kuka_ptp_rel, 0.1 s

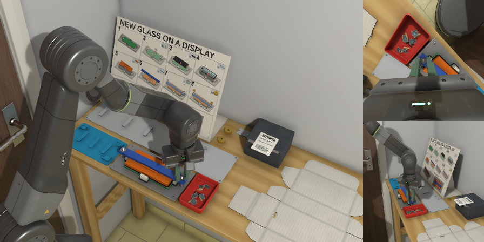R joints 48 36 95 0 49 -63, 315 -379 48, 0 0 -100, -26 97 0, 16. Torso joints 441. Camera -493 -339 1051, 72 -3 -69, -2 -100 2

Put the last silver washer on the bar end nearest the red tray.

GRIP(31.3)
